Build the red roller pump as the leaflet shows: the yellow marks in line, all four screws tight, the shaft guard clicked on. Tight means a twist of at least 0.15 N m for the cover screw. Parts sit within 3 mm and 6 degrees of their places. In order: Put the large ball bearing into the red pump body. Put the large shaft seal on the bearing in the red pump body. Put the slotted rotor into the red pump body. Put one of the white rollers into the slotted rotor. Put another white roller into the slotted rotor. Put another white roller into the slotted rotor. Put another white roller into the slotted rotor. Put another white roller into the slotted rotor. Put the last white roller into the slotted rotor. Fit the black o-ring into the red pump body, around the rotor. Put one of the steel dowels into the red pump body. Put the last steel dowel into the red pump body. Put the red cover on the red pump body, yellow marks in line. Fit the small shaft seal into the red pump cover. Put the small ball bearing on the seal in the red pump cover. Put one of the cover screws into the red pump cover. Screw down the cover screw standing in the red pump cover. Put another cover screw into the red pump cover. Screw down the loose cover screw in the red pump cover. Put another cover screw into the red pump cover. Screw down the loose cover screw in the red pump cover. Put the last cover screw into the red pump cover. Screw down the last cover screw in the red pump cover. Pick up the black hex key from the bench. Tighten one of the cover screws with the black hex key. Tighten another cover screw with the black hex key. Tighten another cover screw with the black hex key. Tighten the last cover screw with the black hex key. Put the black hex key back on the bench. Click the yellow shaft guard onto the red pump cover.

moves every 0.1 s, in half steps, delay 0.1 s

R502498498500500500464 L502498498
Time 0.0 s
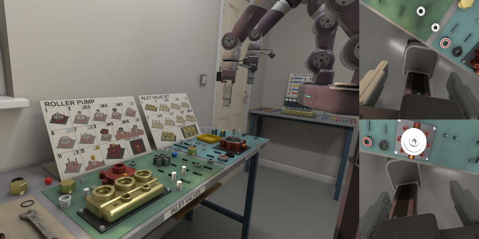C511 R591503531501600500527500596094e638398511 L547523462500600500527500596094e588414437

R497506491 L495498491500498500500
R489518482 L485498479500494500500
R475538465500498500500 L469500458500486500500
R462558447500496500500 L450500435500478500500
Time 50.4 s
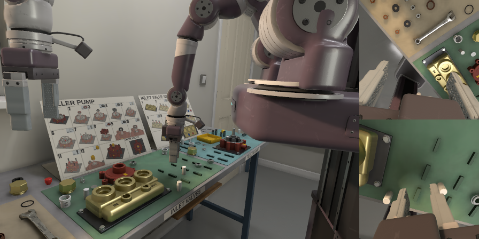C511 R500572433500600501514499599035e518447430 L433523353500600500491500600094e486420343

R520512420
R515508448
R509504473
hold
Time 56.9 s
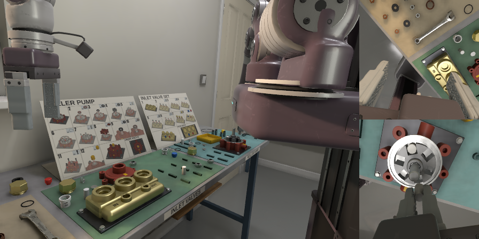C511 R585566531499600499514501599015e579454487 L433523353500600500491500600094e486420343

hold
R502498498
hold
R496504499
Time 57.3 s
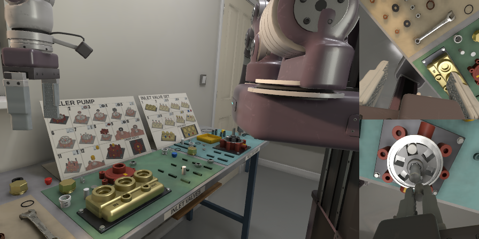C511 R585567531500600500514500599015e579455487 L433523353500600500491500600094e486420343

R490508500
R492508499
R498504500
R502506498
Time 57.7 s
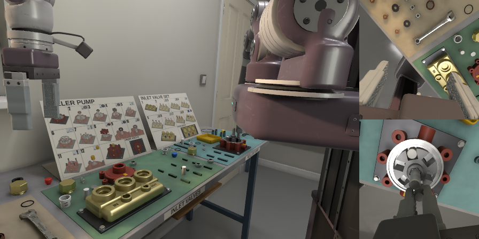C511 R583568531500600500514500599015e578456488 L433523353500600500491500600094e486420343

R503508496
R503510496
R500510498
hold
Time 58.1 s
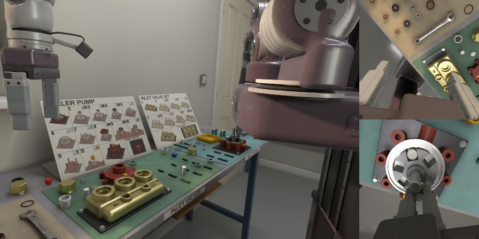C511 R583571531499600500514500599015e578458488 L433523353500600500491500600094e486420343

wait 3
R502498498
hold
R503498496
hold
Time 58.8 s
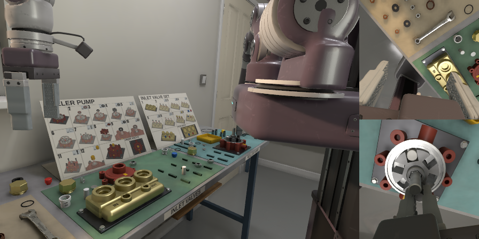C511 R583571531499600500514500599015e578459489 L433523353500600500491500600094e486420343

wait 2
R501510496
R501520496
R500516498
R502504498500500500510
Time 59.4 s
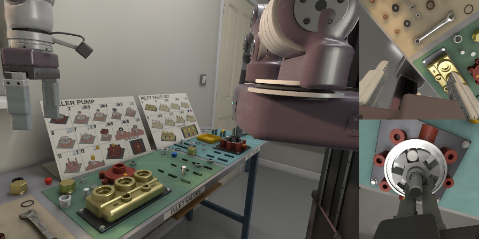C511 R583574531500600500514500599015e578460489 L433523353500600500491500600094e486420343

hold
hold
hold
R500498498
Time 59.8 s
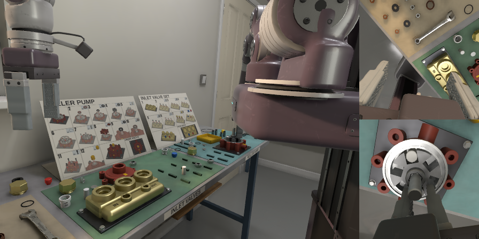C511 R584574531500600500514500599025e578461489 L433523353500600500491500600094e486420343

hold
hold
hold
R501482496500502500500
R501462496500504500500
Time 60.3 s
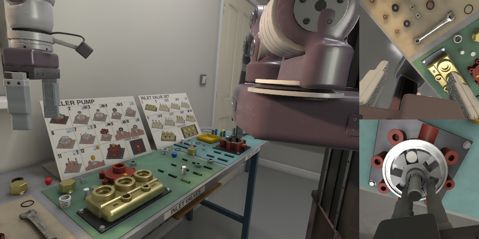C511 R583574531500600500514500599025e578461489 L433523353500600500491500600094e486420343

R500432498500508500500
R496410497500512500510
R476406500500516500500
R451422502500520500500
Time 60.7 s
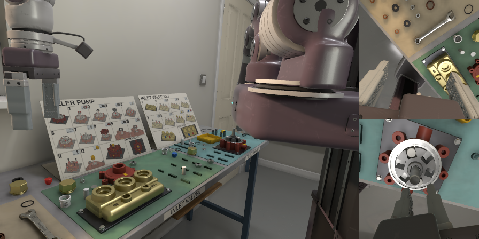C511 R583562531500600500519500598035e577451486 L433523353500600500491500600094e486420343

R422462505498522502500
R402504506498520502500
R393530506500518502500
R393536506500518502500e440540508 Le500500502
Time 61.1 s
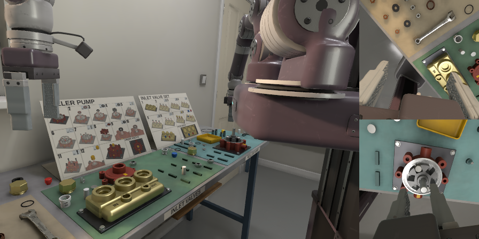C511 R569553532500600500533500594035e569445485 L433523353500600500491500600094e486420343

R395536507500516502500
R396536505500516502500
R394536504502516502500
R393536506502516502500
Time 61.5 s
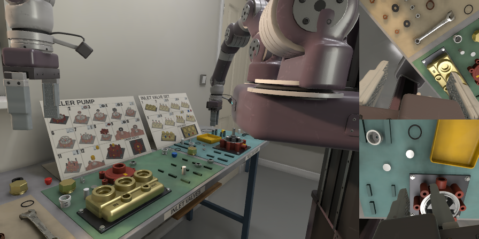C511 R547561534500600499544500590035e557453487 L433523353500600500491500600094e486420343

R393536506502516502500
R395536507502516502500
R398536505502516502500
R404534506502514502500
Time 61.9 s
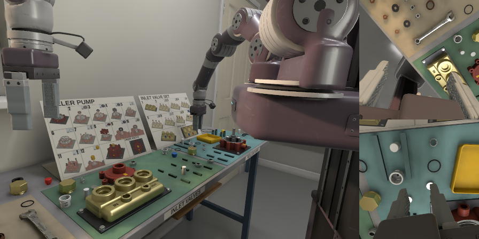C511 R525569536501600500555500584035e544464489 L433523353500600500491500600094e486420343

R426526504502510502500
R451516500502508502500
R476506498
hold
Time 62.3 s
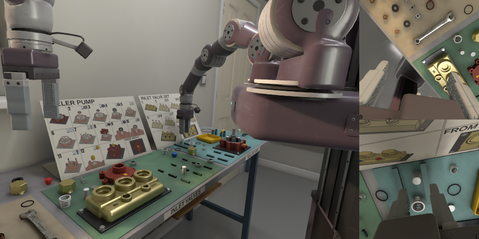C511 R510575538501600500561500579035e535474489 L433523353500600500491500600094e486420343

hold
R502498498500500500500
hold
hold
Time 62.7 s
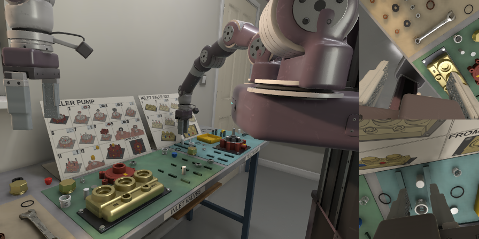C511 R509575538500600500562500579035e535475489 L433523353500600500491500600094e486420343

R500510498
R502522498
R505532497
R504536499
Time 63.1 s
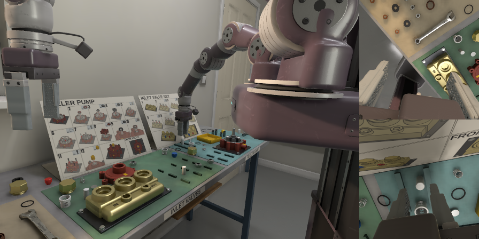C511 R508578538500600500562500579035e535478489 L433523353500600500491500600094e486420343

R502534498
R502526498
R503512496
hold
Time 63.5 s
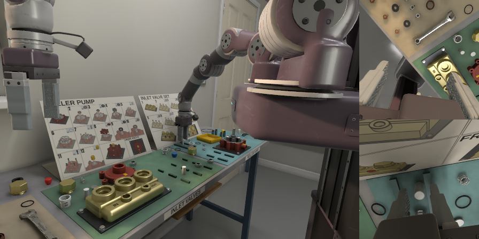C511 R509584538500600499562500579035e535485490 L433523353500600500491500600094e486420343

R500496498
hold
R500498498500500500466
hold
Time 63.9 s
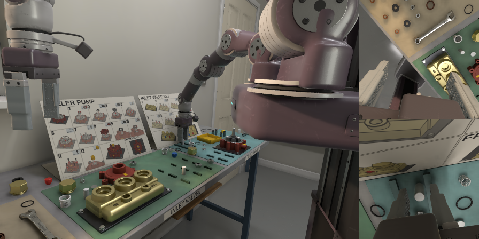C511 R509585538500600500562500579035e535485490 L433523353500600500491500600094e486420343

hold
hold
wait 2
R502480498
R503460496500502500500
